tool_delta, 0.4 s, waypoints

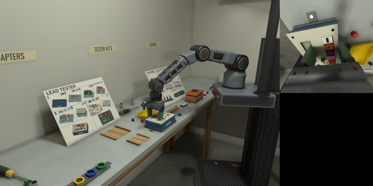R 90 481 1161, -1 100 0, -81 0 58, 65. Base. Camera 540, 0 28 96, 100 1 0

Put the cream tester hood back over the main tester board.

R500500499500500500515
